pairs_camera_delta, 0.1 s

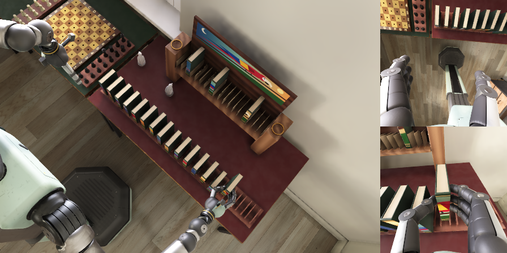R 170 297 1367, 59 -50 63, 74 65 -17, 19, tips 0 -19 144, 23 18 146, 0 18 146, -23 18 146. L -474 -217 1137, -6 30 95, 74 65 -16, 126, tips 0 76 145, 23 -74 147, 0 -74 147, -23 -74 147. Base. Camera 1552, 6 -30 -95

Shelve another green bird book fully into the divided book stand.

R: position x=+31 y=-40 z=-4 rotation rx=+0.0 ry=+0.6 rz=+0.4 grip=-15 thumb thumb_x=+0 thumb_y=+24 thumb_z=-11 index index_x=+0 index_y=-12 index_z=-4 middle middle_x=+0 middle_y=-13 middle_z=-5 ring ring_x=+0 ring_y=-12 ring_z=-4 | L: position x=+1 y=-1 z=+1 | base forward=+0 left=+0 turn_left=+0.0
